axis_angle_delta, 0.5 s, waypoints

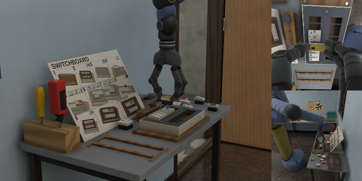R 673 -272 120, -1 0 -100, -100 10 1, 40, tips 0 -31 176, 15 30 178, -15 31 178. Camera 137 995 467, 46 -86 -23, -88 -47 -2

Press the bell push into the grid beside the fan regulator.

position: 0.6 -5.4 -1.7; rotation: -0.31 0.01 0.95 0.2; gripper: 2.5; thumb: 0.0 0.8 -0.2; index: 0.0 -0.6 -0.2; middle: 0.0 -0.5 -0.2
